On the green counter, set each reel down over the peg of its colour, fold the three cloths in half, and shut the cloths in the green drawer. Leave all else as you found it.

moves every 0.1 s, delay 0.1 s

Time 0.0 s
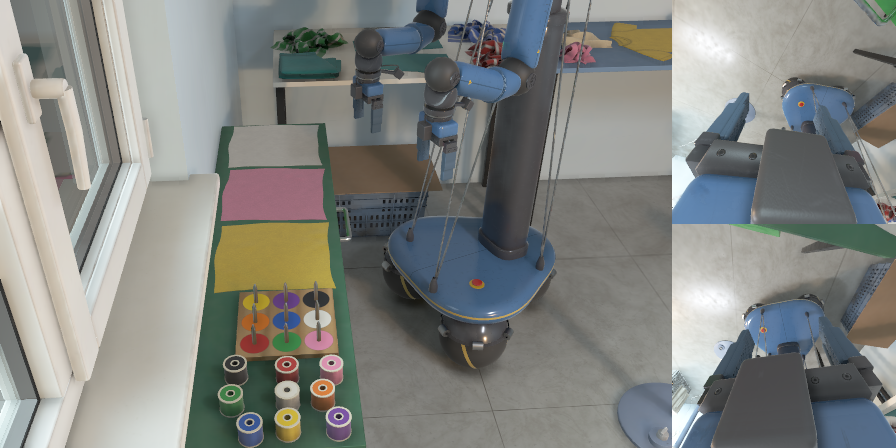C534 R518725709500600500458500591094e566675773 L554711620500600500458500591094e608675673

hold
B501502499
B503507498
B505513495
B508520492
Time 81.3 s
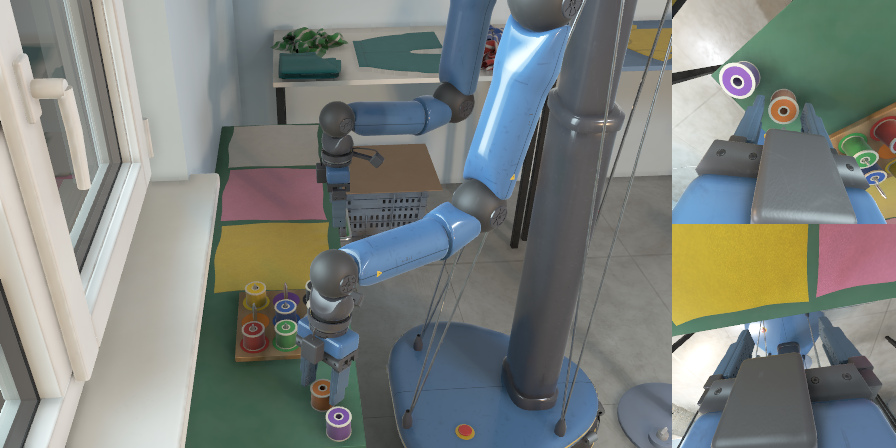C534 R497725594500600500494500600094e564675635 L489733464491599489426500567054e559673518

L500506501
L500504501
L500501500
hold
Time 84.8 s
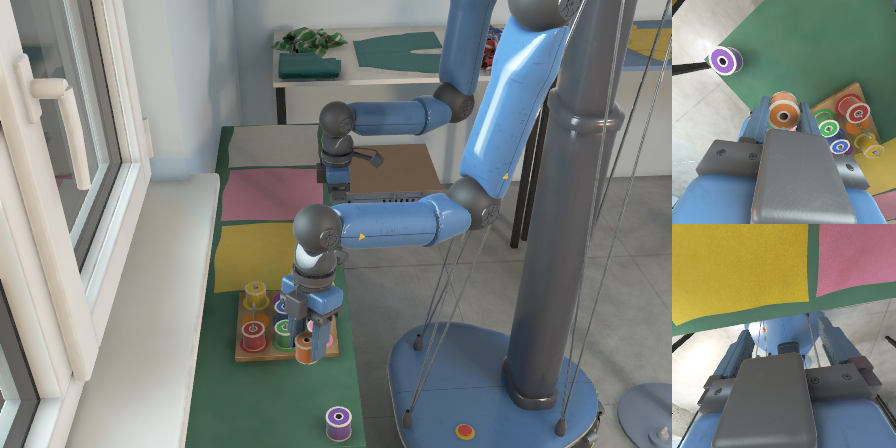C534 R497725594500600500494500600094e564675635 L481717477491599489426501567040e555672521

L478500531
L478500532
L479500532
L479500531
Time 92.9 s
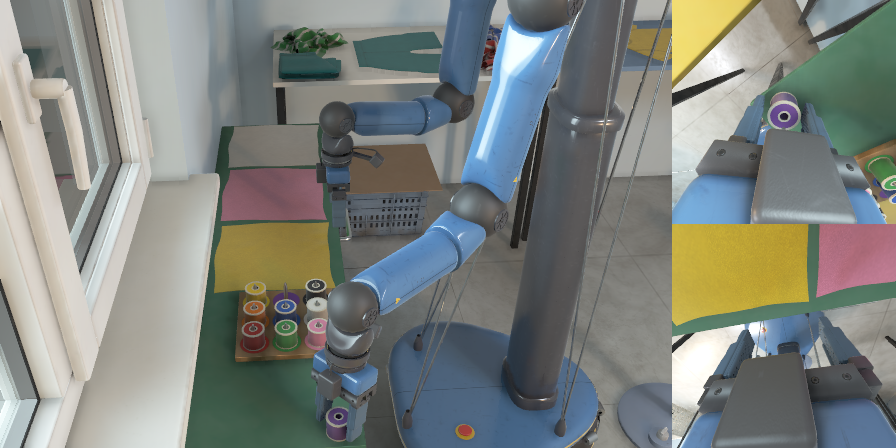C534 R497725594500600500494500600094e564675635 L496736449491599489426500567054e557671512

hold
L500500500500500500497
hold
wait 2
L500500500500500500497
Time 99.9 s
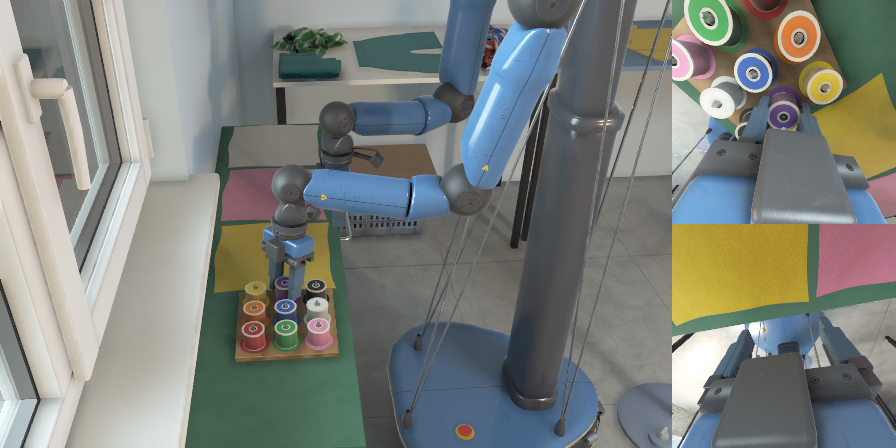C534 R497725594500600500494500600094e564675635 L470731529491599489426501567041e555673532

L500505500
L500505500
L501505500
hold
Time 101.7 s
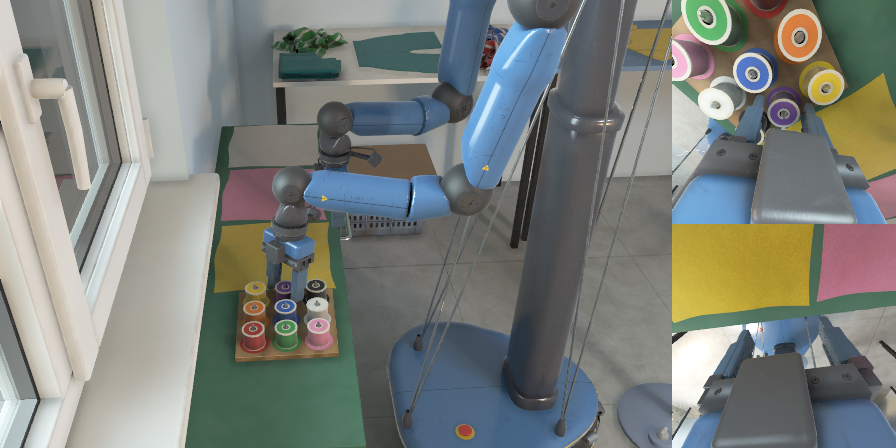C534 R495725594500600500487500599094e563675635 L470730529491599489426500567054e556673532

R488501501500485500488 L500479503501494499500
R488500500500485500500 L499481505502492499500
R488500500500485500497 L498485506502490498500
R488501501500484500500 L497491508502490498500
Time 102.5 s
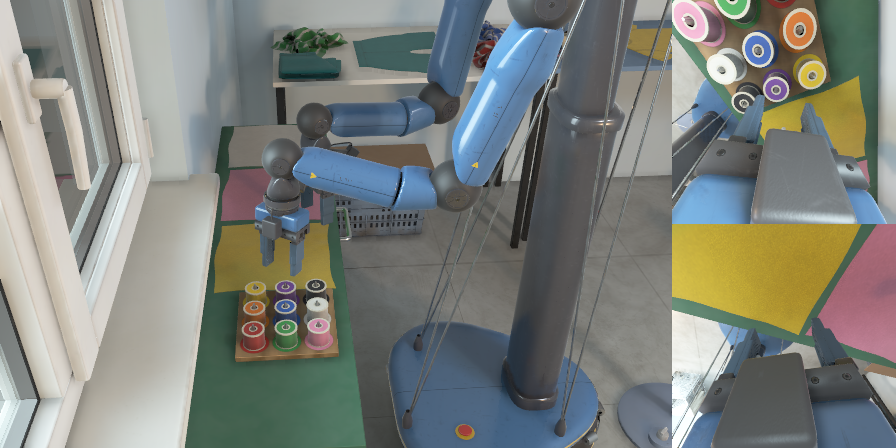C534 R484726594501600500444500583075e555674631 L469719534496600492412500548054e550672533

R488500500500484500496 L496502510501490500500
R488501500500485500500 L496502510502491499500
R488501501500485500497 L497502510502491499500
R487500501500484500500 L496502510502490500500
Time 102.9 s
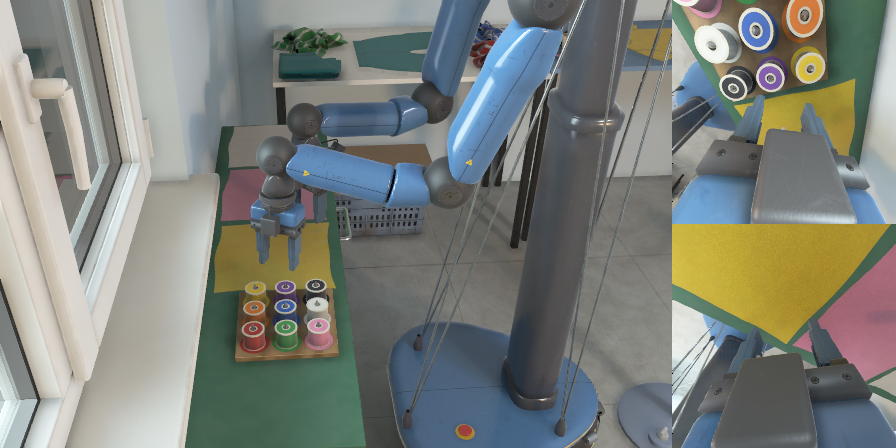C534 R479727595500600500425500567067e551673630 L467720539498600494406500534054e547671535

R488500501500484500496 L496502510502490500500
R488501501500485500500 L497502510502491499500
R488501501500485500496 L497503510501491499500
R488500500500484501500 L496505510501490500500
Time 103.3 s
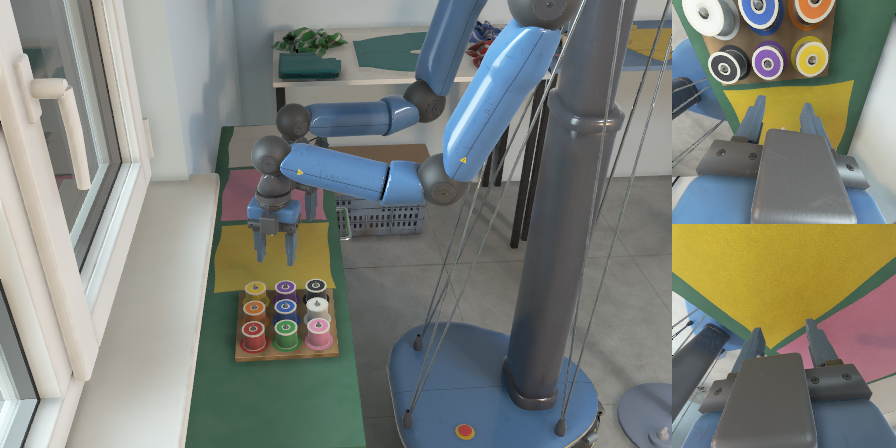C534 R473727595501600500412501547060e546672628 L466721543500600497402500520051e545670536

R488500500500484501496 L497509509502490500500
R488501501500485500500 L498513508502490500500
R487501501500485500500 L497516507501491500500
R488506500500485500500 L497517506501492500500
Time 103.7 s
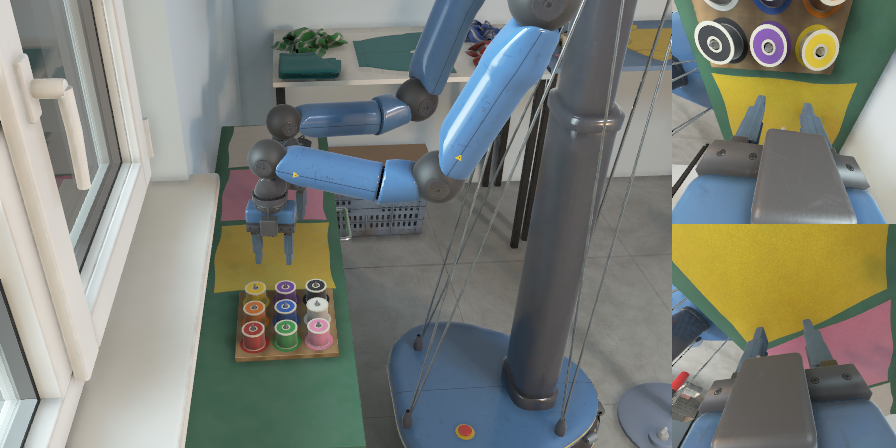C534 R467728595500600500402500521052e540670626 L464726547501600499400501503051e542669537

R488510500500485500500 L498518505501493500500
R489515500500487500500 L499517503500496500500
R491517500500490501497 L500515501
R494514500500494501497 L500511500
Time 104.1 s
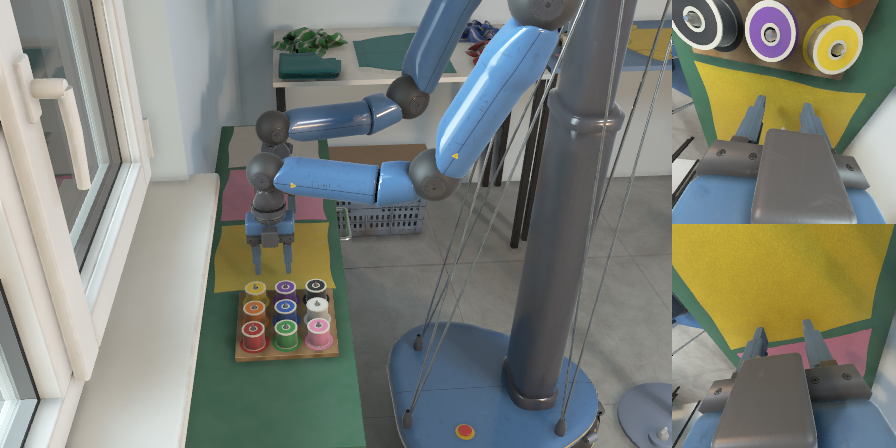C534 R462732595501600500400501502052e536668625 L463733549501600499400501495051e541668537

R496508500500496500497 L501506500
R498503500 L501502500
R500501500
L500500500
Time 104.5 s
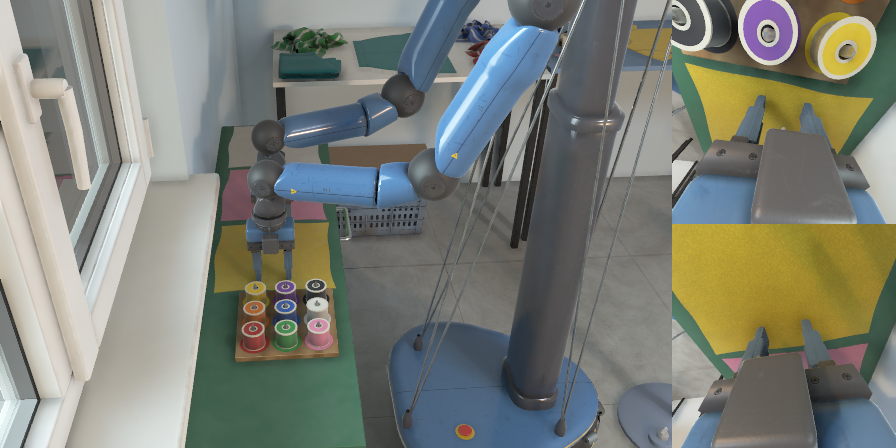C534 R460736595500600500400500494049e534667625 L463736549501600499400501495051e541668537

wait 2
R501500500 L500500500
R501502500 L500502500
R500504500 L500505500
R500503500 L500507500
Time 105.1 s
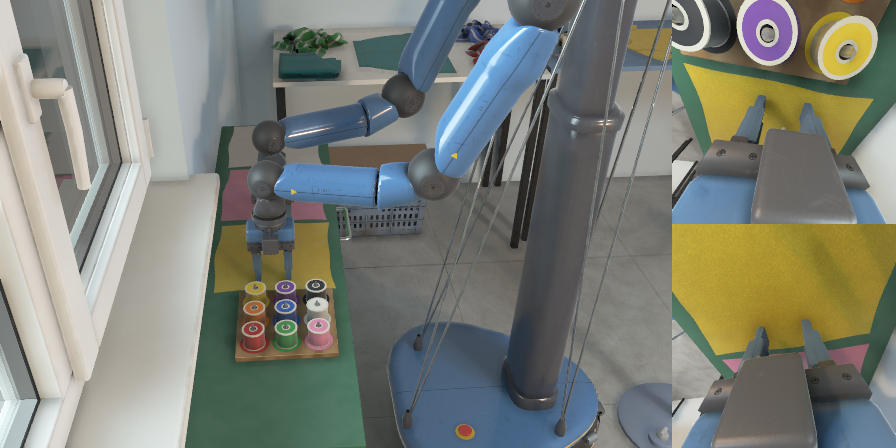C534 R461737595500600500400500495049e534667625 L463737549501600499400501495051e541668537

R500502500 L500506500
L500504500
R500501500 L501505500
R500502500 L501505500500500500497
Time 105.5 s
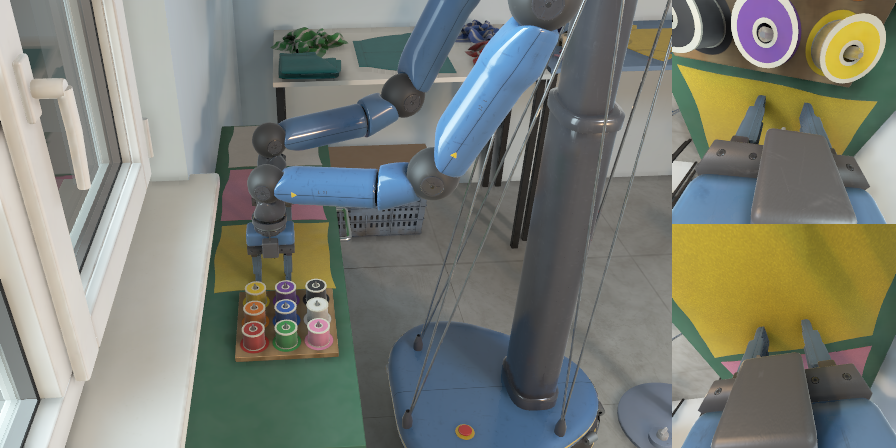C534 R461738595500600500400500495049e534667625 L463739549500600499400500495051e541668537

R499504500 L501504500
R499504500
R499504500
R499503500
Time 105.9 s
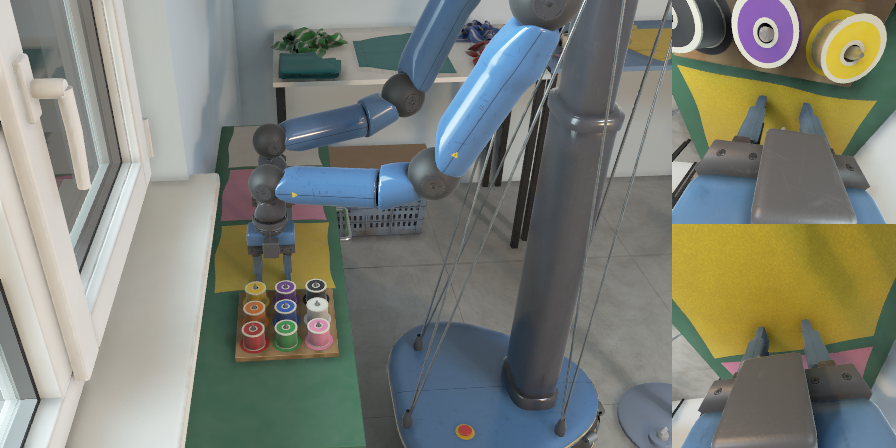C534 R461738595500600500400500495049e534667625 L463739549500600499400500495049e541668537

hold
L501505500
L501505500500500499503
hold
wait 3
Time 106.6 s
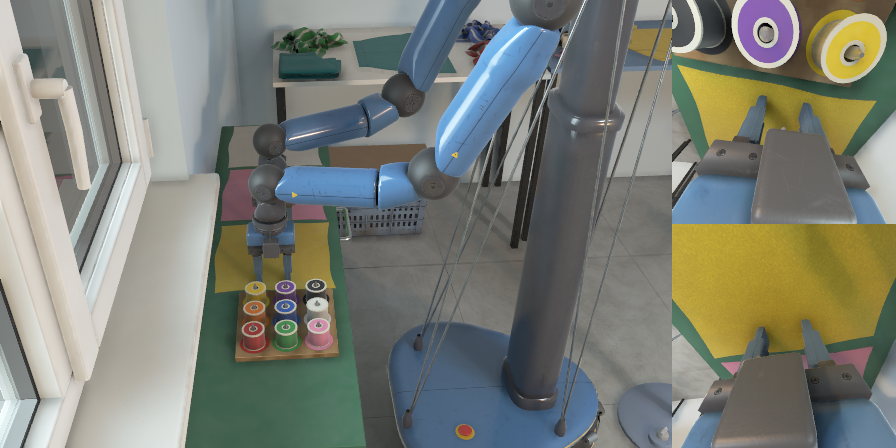C534 R461738595500600500400500495049e534667624 L463739549500600499400500495051e541668537

L500505500500500500497
hold
hold
R499503500500500500495 L500505500500500499493
hold
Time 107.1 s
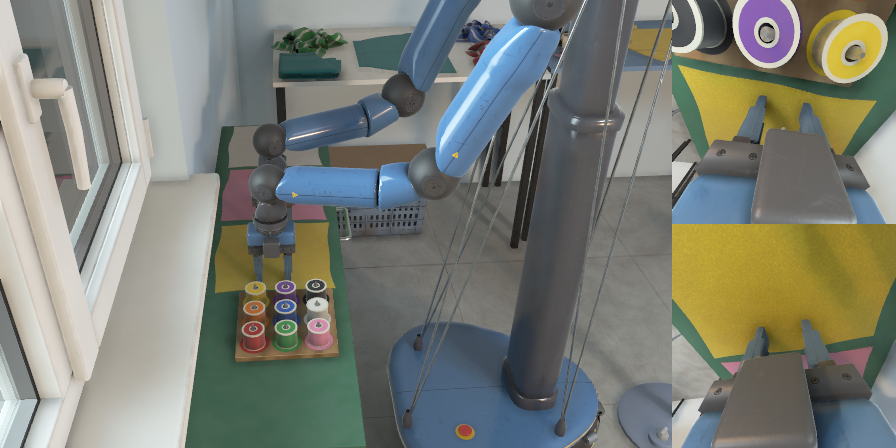C534 R461738595500600500400500495049e534667624 L463739549500600499400500495044e540668537

R499502500
hold
R499503500500500500495 L501504500500500500496
hold
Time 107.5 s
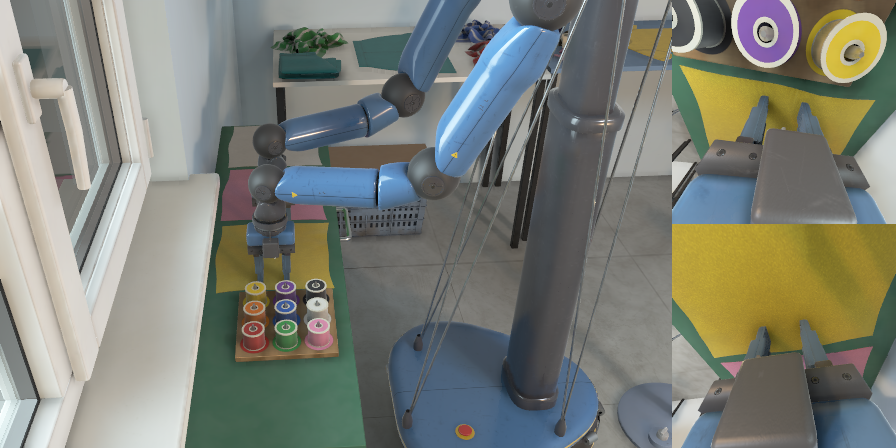C534 R461738595500600500400500495044e534667624 L463739549500600499400500495044e540668537

R500503500500500500495 L501505500500500499495
hold
R500503500500500500495 L500505500500500500495
hold
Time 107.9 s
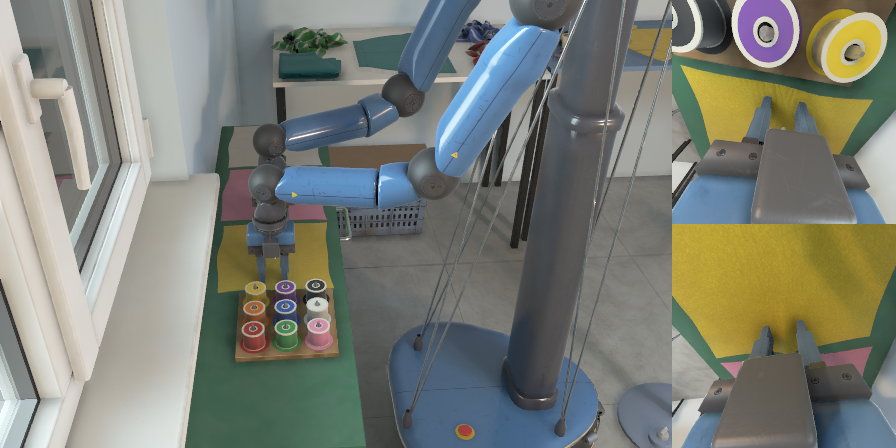C534 R461738595500600500400500495035e534667624 L463739549500600499400500495035e540668537

R499503500500500500495 L501505499500500499494
hold
R499503500500500500495 L501504500500499500495
L501505500
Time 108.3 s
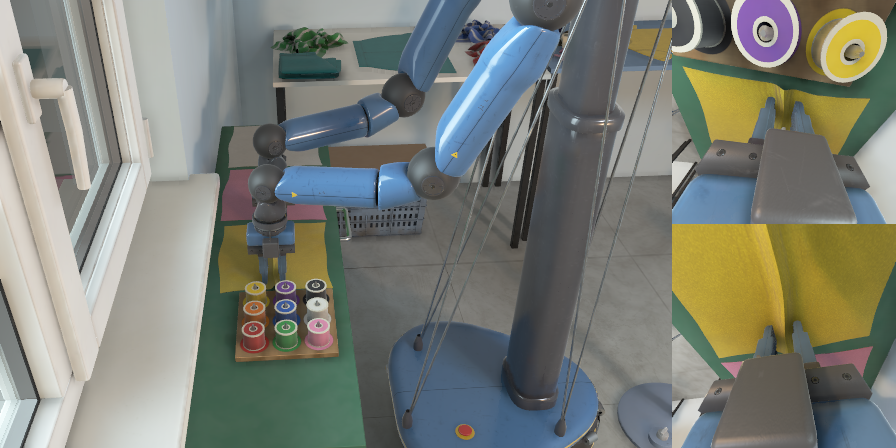C534 R461738595500600500400500495026e534667624 L463739549500600499400500495026e540668538

R500503500500500500495 L501505500500500499495
hold
R499503500500500500495 L500505499500500499495
hold
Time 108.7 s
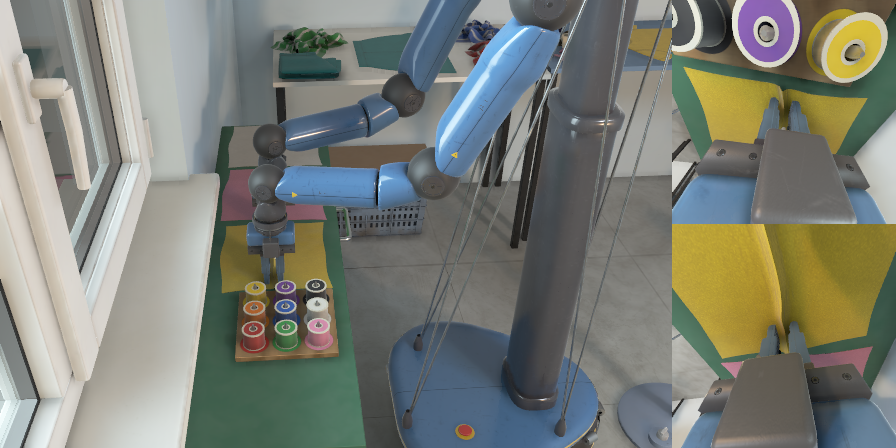C534 R461738595500600500400500495013e534667624 L463739549500600499400500494013e540668537

R499503500500500500496 L501505499500500500496
hold
R500503500500500500497 L502505500500500499497
hold
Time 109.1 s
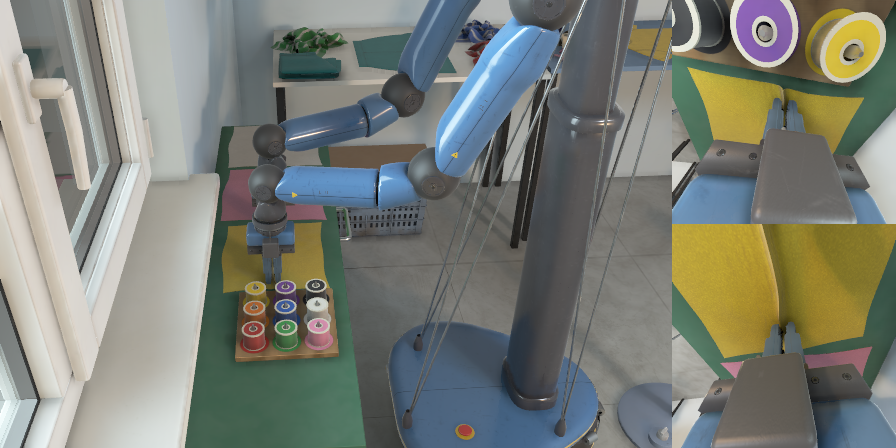C534 R461738595500600500400500495009e533667624 L463739549500600499400500495008e541668537

R500503501500500500495
hold
hold
R500503500
L501504499
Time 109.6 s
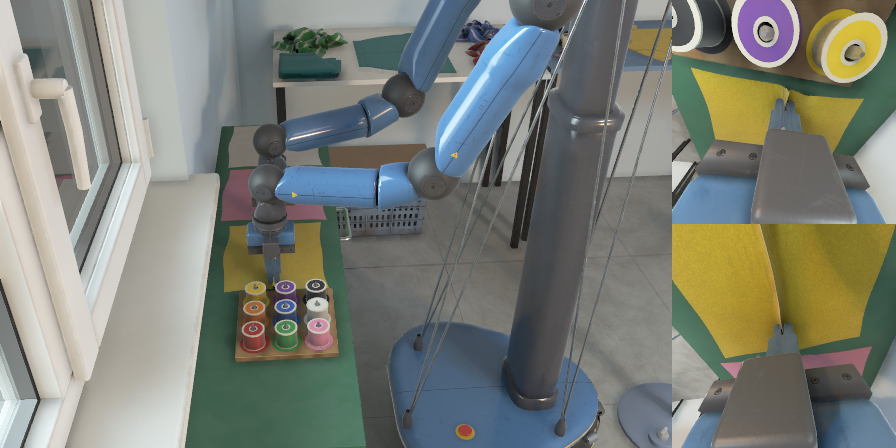C534 R461738595500600500400500495002e534667624 L463739549500600499400500494002e541668537

hold
L501505500500500500495
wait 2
L501505499500500499500
hold
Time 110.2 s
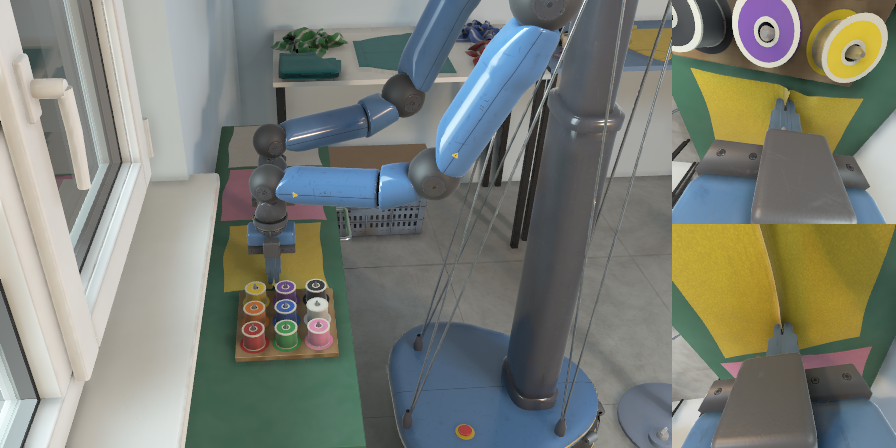C534 R461738595500600500400500495002e534667624 L463739549500600499400500494002e541668537

hold
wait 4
R500501501 L501502500
R500497501 L501498500500500500500
R500491500500500501500 L501492500500500501500
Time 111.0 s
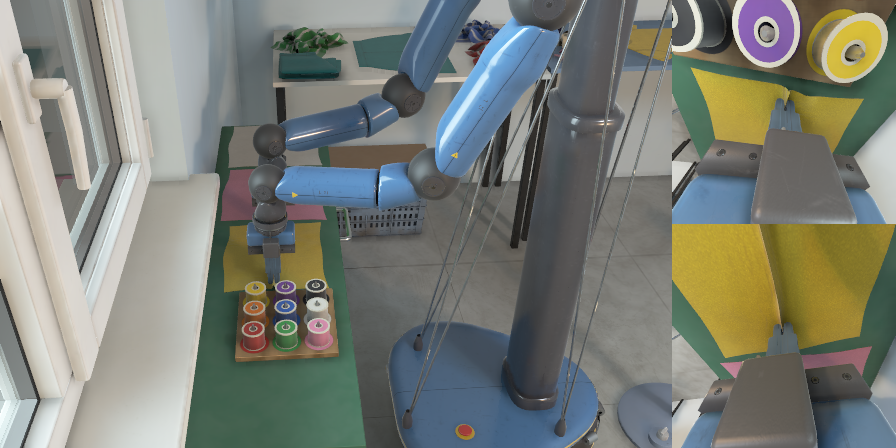C534 R460738595500600500400500495002e534667625 L463738549500600499400500494002e541668537

R500485500500500502500 L500485500500500502500
R501481500500500503500 L501481500500500503500
R501479500499500503500 L501479500500500503500
R500479500499500503500 L500479499500500503500
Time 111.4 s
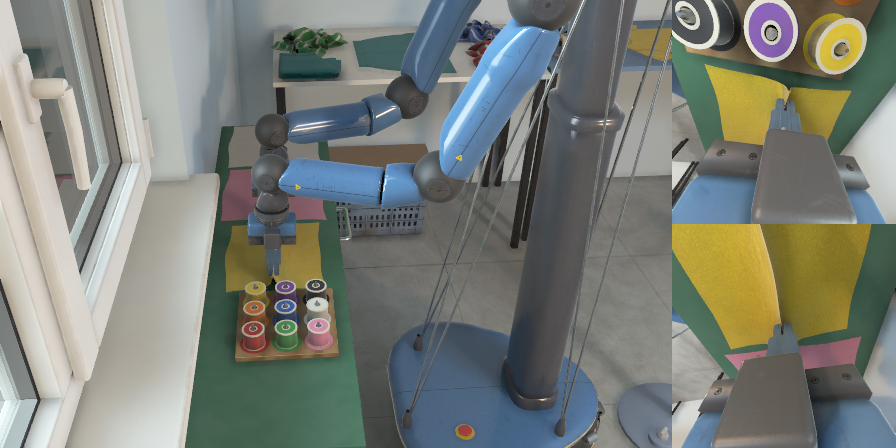C534 R461731595496600500400496495002e536668625 L463732549497600500400497494002e544669537

R498479501500500503500 L499479499500500503500
R498479500500500503500 L498480500500500503500
R498480500500500504500 L498480500500500504500
R498480500500500505500 L498479500500500505500
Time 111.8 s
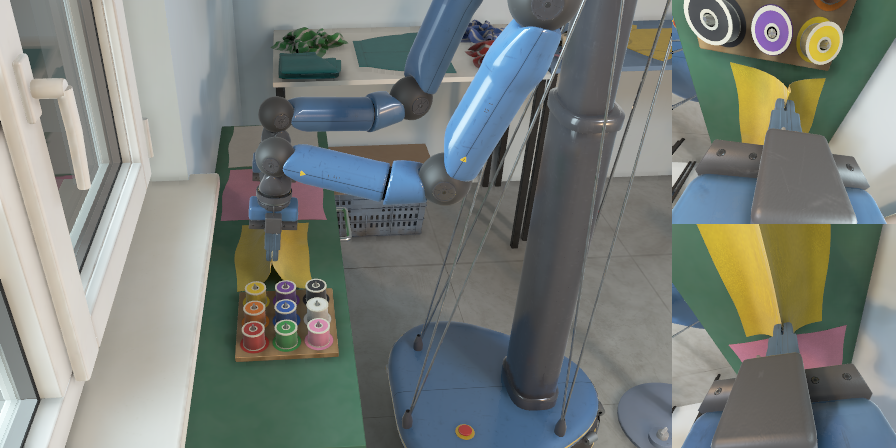C534 R460722595491600499401491495002e539669626 L462722549491600500401491494002e546670537

R498479500500500505500 L498479500499500505500
R497479500500500505500 L497479500499500504500
R497480500500500504500 L497480500500500504500
R498483500500500503500 L497483499500500504500
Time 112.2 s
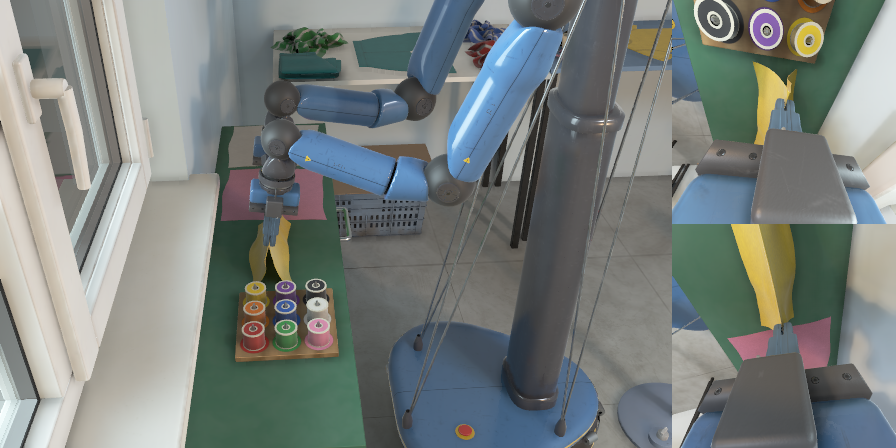C534 R459713595484599499401484495002e541670627 L462713549484599499401484495002e548671537

R498487500500500503500 L498487499500500503500
R498491500500500503500 L499491500500500502500
R499494500 L500494500
hold
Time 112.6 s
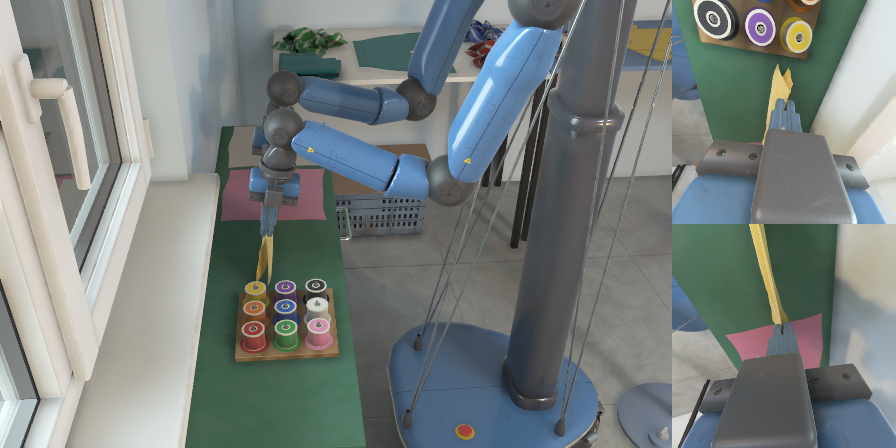C534 R458707595480598499402480495002e541670627 L461708549480598499402480495002e548671537

hold
L499500500500500501500
hold
hold
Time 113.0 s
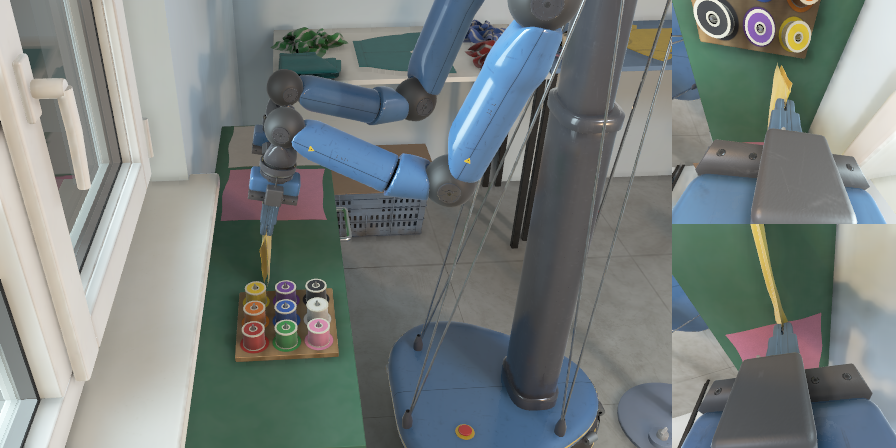C534 R458707595480598499402480495002e541670627 L460707549480598499402480495002e548671537

hold
hold
hold
hold
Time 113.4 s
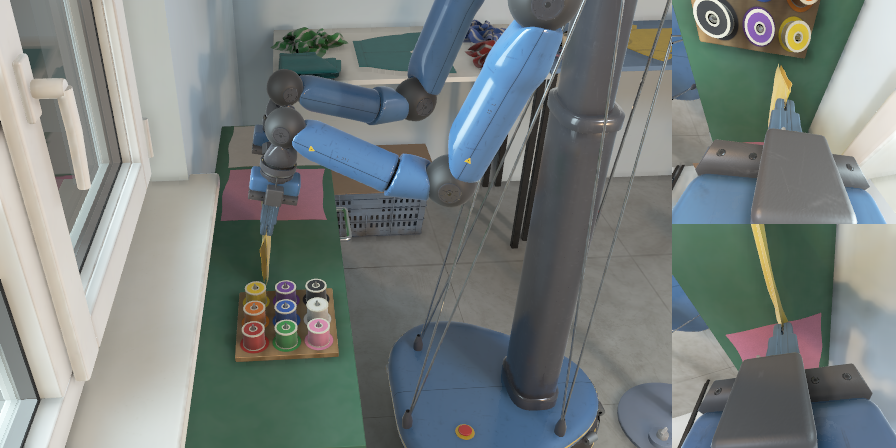C534 R458707595480598499402480495002e541670627 L461707549480598499402480495002e549671537

hold
hold
hold
hold
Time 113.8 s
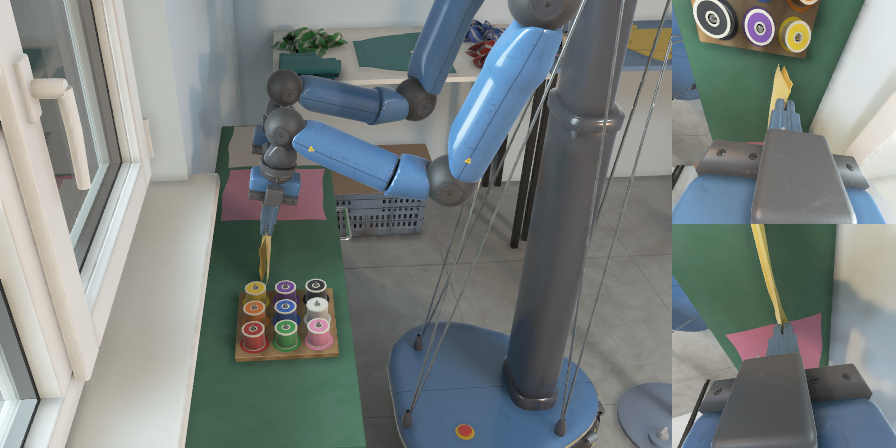C534 R458707595480598499402480495002e541670627 L461707549480598499402480495002e549671537

hold
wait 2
R500501500500500501500 L500501500499500501500
R501504500500500502500 L500503500499500502500
R502507500500500504500 L502507500499500504500
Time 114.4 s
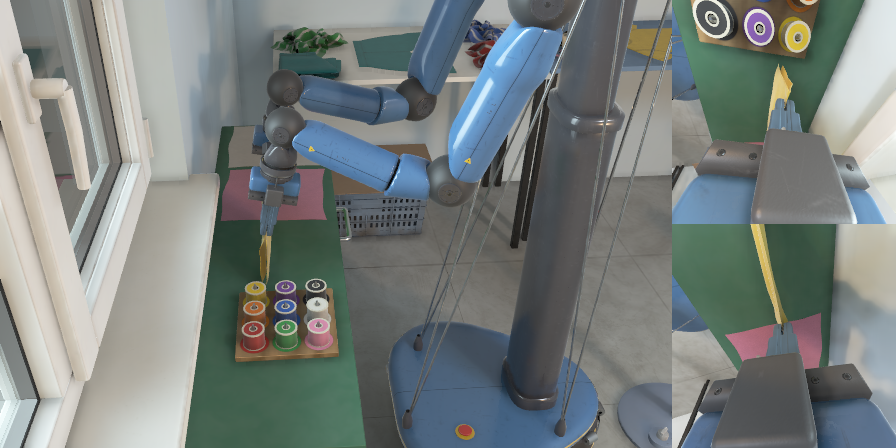C534 R458707595479598499402479495002e541670627 L460708549479598499402479495002e549671537

R503509500500500506500 L503509500500500505500
R506511501500500507500 L506510501500500506500
R509513501500500507500 L509512501500500507500
R510513501500500506500 L511514501499500507500
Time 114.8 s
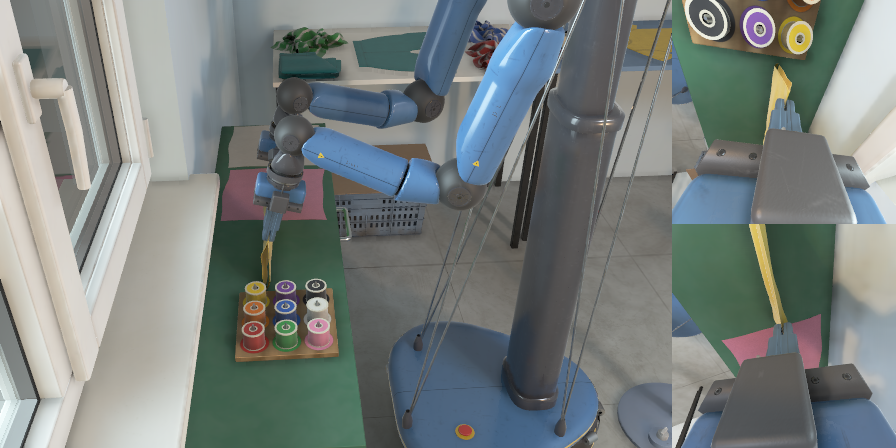C534 R459712595472596499404472495002e547672629 L462712549473596498404472495002e555673536

R511513501499500506500 L512513500499500507500
R512513500499500507500 L512513500500500506500
R513513501500500507500 L512512501500500506500
R513512501500500507500 L513512501499500507500
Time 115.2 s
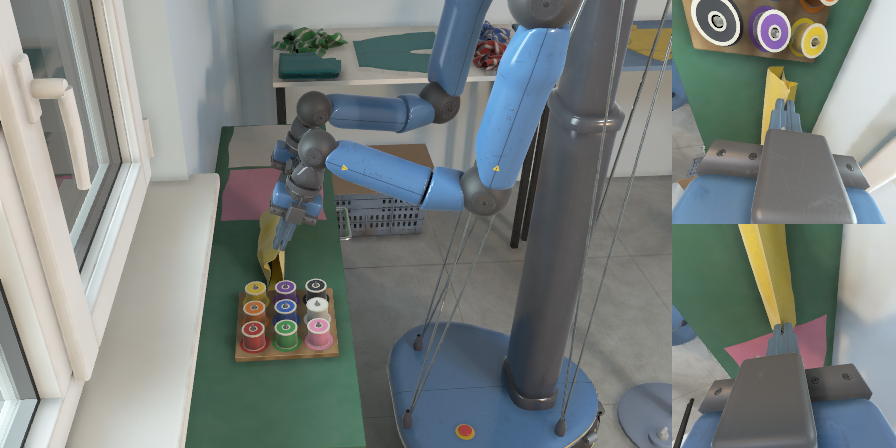C534 R465718596461592498408461495002e559675634 L467718550462592498408462495002e568675534

R513512501500500507500 L514513500500500507500
R514512501499500506500 L514512500500501507500
R513512501499500506500 L513512501499500507500
R513512501500500506500 L513512501499500506500
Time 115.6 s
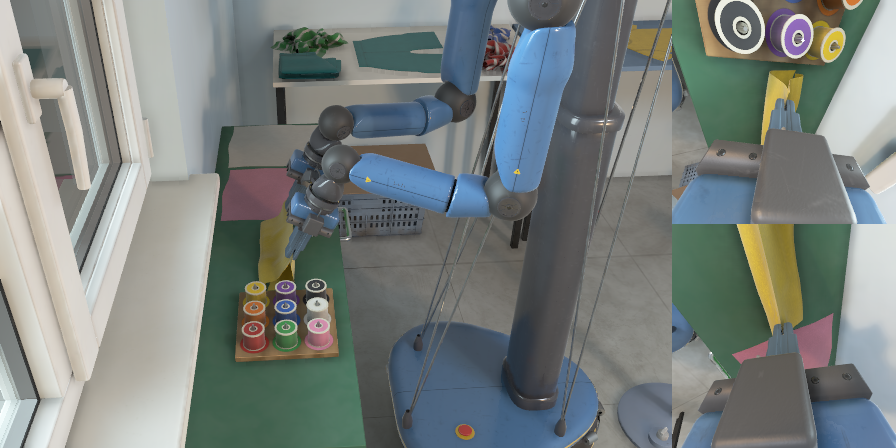C534 R470723596454589498412454495002e567676637 L473723550454589497412454496002e577676532

R514512501500500506500 L514512500500500505500
R514511501500500505500 L514512501500500505500
R514511500500500505500 L514511501500500505500
R514511500499500505500 L514511500500500505500
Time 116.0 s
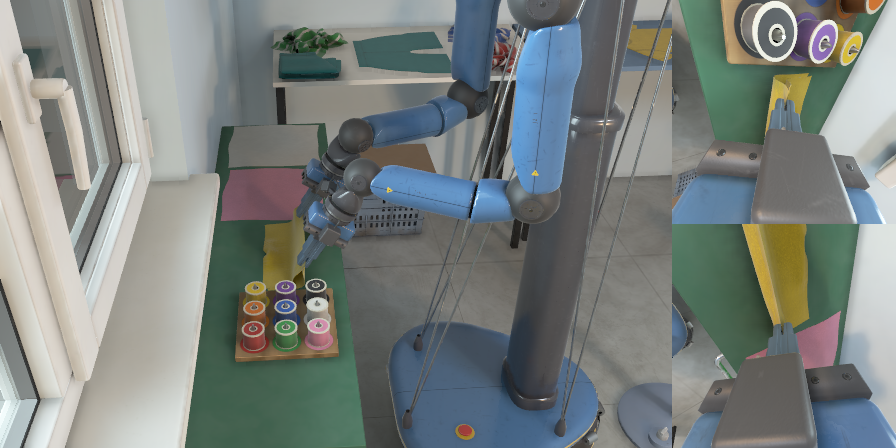C534 R477729596445584497416445495002e576676643 L479729550446584496416445496002e589675528

R514511501499500505500 L514511500500500505500
R512509501500500504500 L512509501500500504500
R509507501500500503500 L509507501500500503500
R506505500500500502500 L506505500500500502500
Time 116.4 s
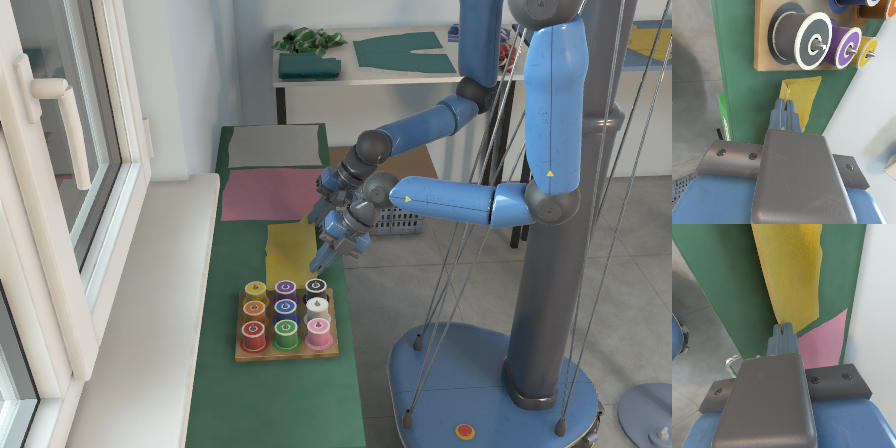C534 R482733597440580497420440496002e581675647 L485734551440580497420440496002e595674525

R504503500500500502500 L504503500500500502500
hold
hold
R500500500
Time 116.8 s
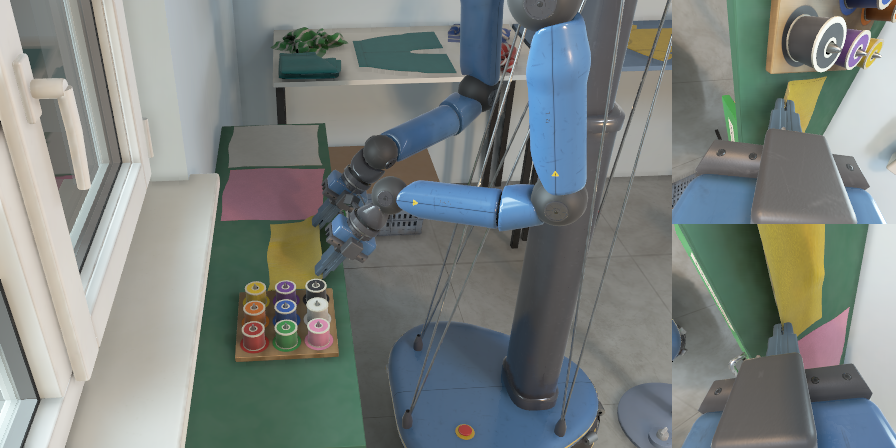C534 R484735597438578497422438496002e581675648 L487735551438579497421438496002e596674524

hold
hold
hold
R500500500500500500514 L500500500500500500514
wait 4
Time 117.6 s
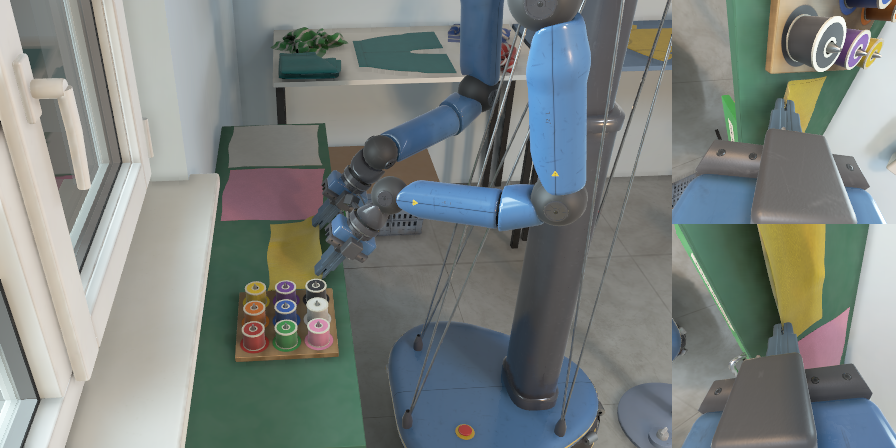C534 R484735597438579497422438496006e581675648 L486735551439579497421438496002e596674525

hold
hold
hold
hold
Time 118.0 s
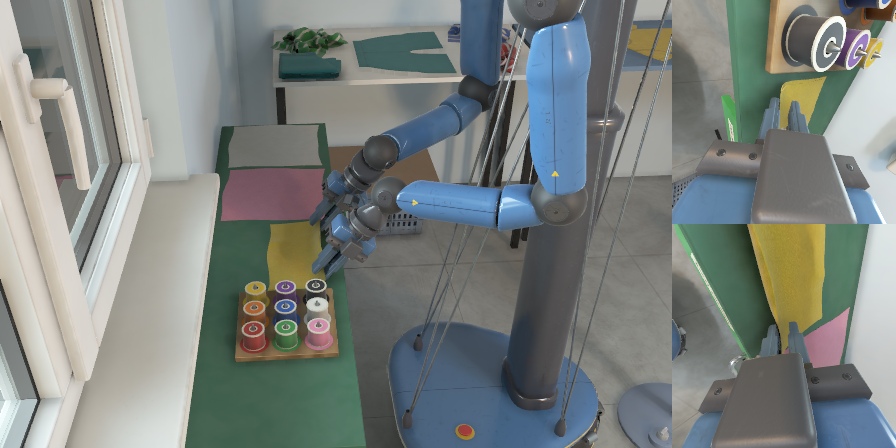C534 R484735597438579497422438496016e581675648 L486735551439579497421438496016e596674525

hold
R503497500 L503497500
R506493501500500500503 L506493500500500500503
R509488501500500499500 L509488500500500499500
R510485500500500497510 L510485500500500497510
R508484500500500494500 L508483501500500494500
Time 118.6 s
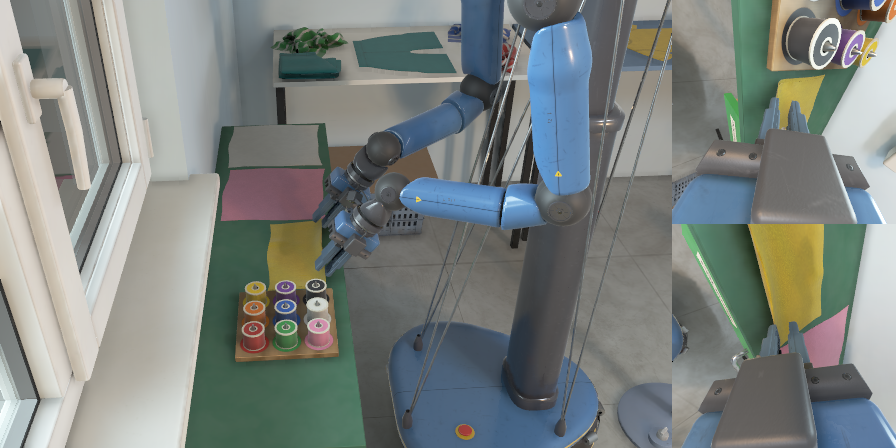C534 R486732597439579497421439496016e583674650 L489732551439579497421439496017e598673523

R504483500501500491516 L504483501500500491506
R498486500501500489500 L498487500500500489500
R494490500501500489507 L494491499501500489507
R491493500500500489500 L490492499501500489500
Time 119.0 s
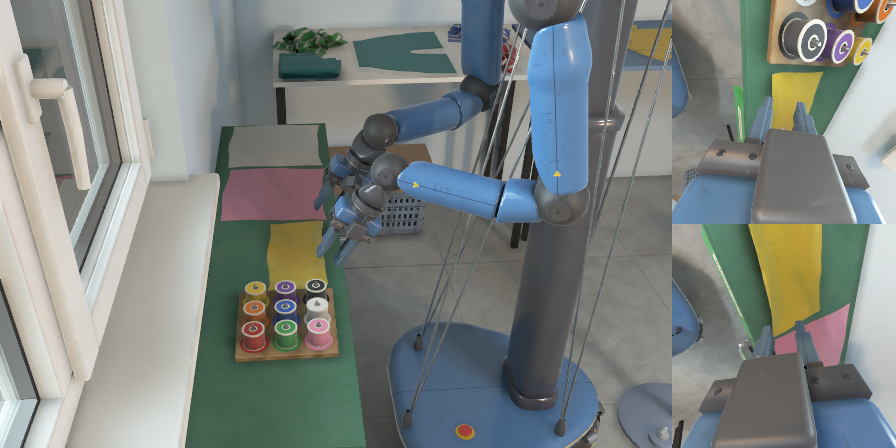C534 R488725597449586497414449495032e581675648 L491725551449586497414449496032e595674525

R489493499500500489506 L489493499500500489506
R489494499501500489500 L489494500500500489500
R490494499501500489504 L490494500501500489504
R491495500501500491500 L492495499501500491500
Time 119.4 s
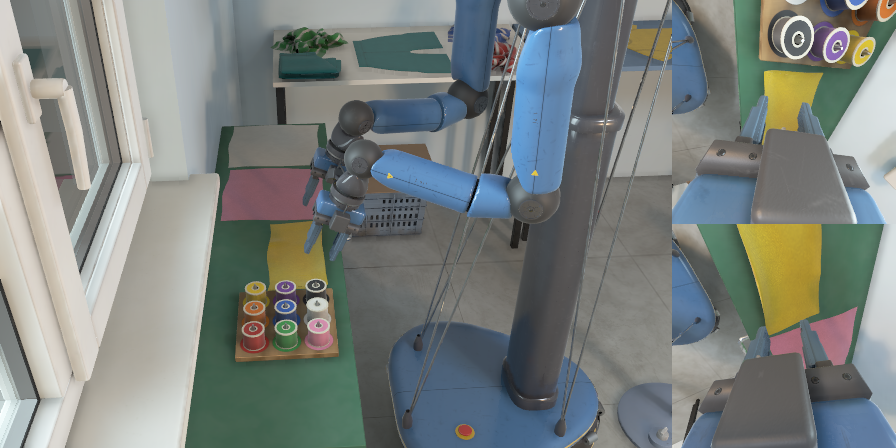C534 R484722597464593498407464495045e572676640 L486722551464593498407464495045e584676530

R493496500501500493500 L493496499500500493500
R496497500500500496500 L496497500500500495500
R498498500500500498500 L498498500
R499499500 L499499500500500499500
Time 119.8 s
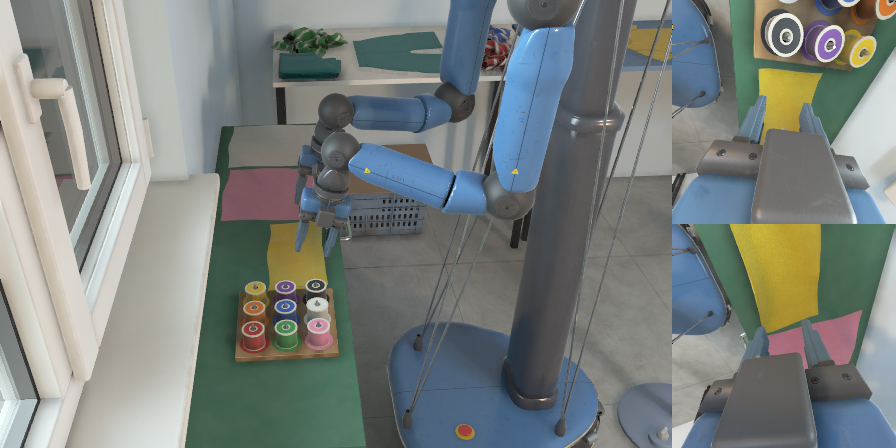C534 R481720596474597499403474494049e565676636 L483720550475597499403475495049e575676532

hold
hold
hold
B500498500
B500493500
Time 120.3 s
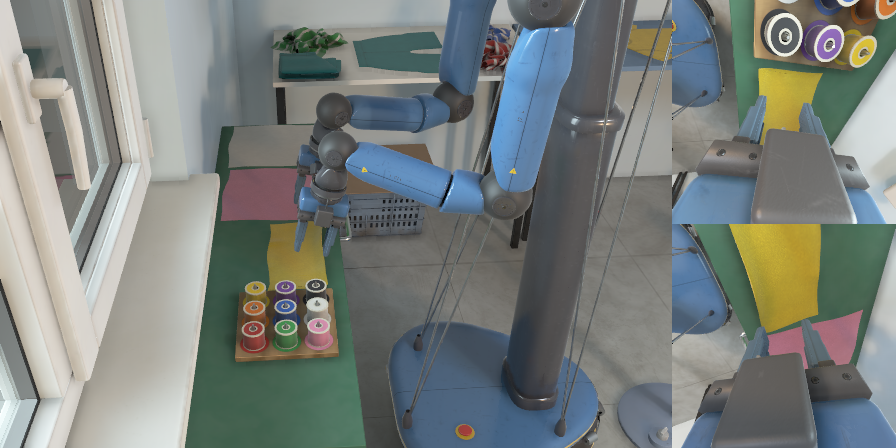C534 R480720596475597499403475494049e564675636 L483720550476597499403476495049e574676533

B500484500
B500475501
B500468501
R500500503499500499500 B500461500
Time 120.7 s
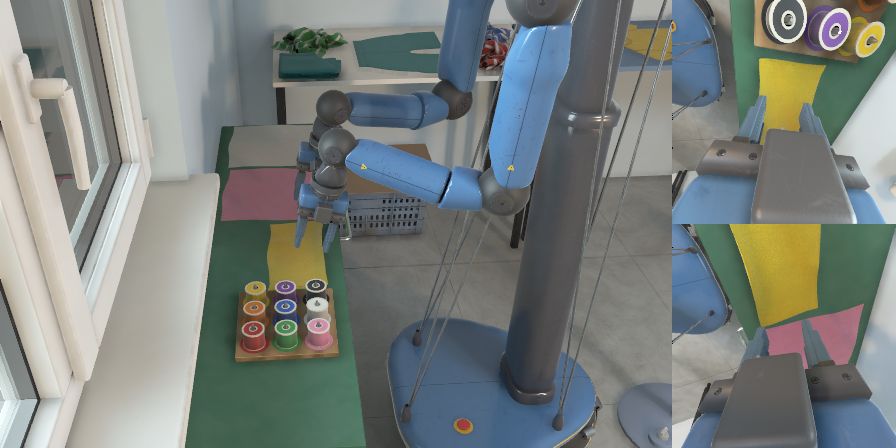C534 R480720602475597499403475494049e564675642 L483720556476597499403476495049e573676539

B499455500
B499451501
B500447501
B500444501
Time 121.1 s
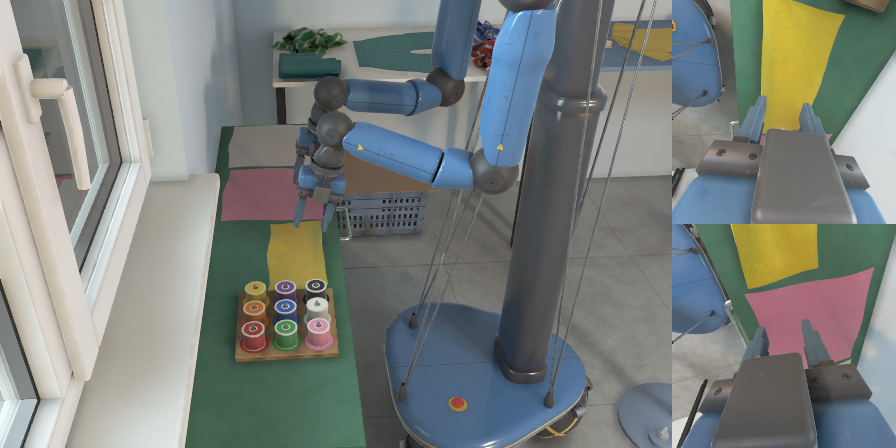C534 R479720624476597499403476494049e562675667 L482720579476597499403476495049e572676564

R500500501 B500442501
B500442501
B500442501
B499443501
